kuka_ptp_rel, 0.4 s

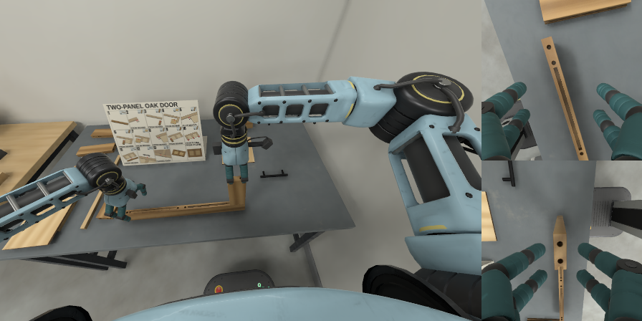R joints 101 23 -95 106 -80 87 83, 399 -22 275, -2 -2 -100, -100 1 2, 36, tips 19 -26 131, 19 26 131, -19 26 131, -19 -26 131. L joints 46 75 -64 119 -118 86 27, 403 352 132, 6 19 -98, 95 -30 0, 80, tips 18 48 131, 19 -48 131, -19 -48 131, -19 48 131. Torso joints 774. Base. Camera 129 -6 668, 62 -7 -78, -10 -99 0

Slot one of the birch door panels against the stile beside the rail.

R: PTP_REL {A1 -0.06, A2 -0.46, A3 -0.03, A4 -0.54, A5 0.02, A6 0.07, A7 -0.09}
R: GRIP(35.8)
L: PTP_REL {A1 -0.06, A2 0.03, A3 -0.01, A4 -0.39, A5 0.10, A6 -0.27, A7 -0.36}
L: GRIP(80.1)
SET_base({forward 2.2, left 4.4, turn_left 0.23})
